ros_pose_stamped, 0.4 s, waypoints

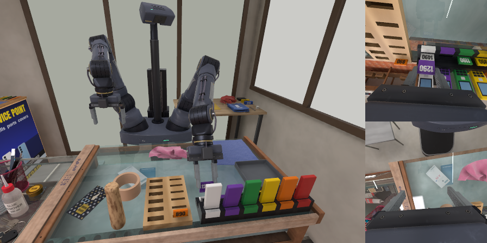R 387 -183 1101, 0 0 -100, 0 100 0, 110. L 691 200 1009, 57 3 -82, -6 100 0, 43. Base. Camera 1100 83 1405, -91 8 -40, 8 100 2
right_pose: {position: {x: 0.3869, y: -0.1826, z: 1.1011}, orientation: {x: 0.000, y: -1.000, z: 0.000, w: 0.001}}
right_gripper: {position: 0.1100}
left_pose: {position: {x: 0.6908, y: 0.1996, z: 1.0087}, orientation: {x: -0.027, y: 0.954, z: 0.008, w: 0.300}}
left_gripper: {position: 0.0431}
base: {forward: 0.0000, left: 0.0000, turn_left: 0.000}

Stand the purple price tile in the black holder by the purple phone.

right_pose: {position: {x: 0.3868, y: -0.1822, z: 1.1012}, orientation: {x: 0.001, y: -1.000, z: 0.000, w: 0.000}}
left_pose: {position: {x: 0.6960, y: 0.2580, z: 1.0019}, orientation: {x: -0.027, y: 0.954, z: 0.008, w: 0.300}}
left_gripper: {position: 0.0382}
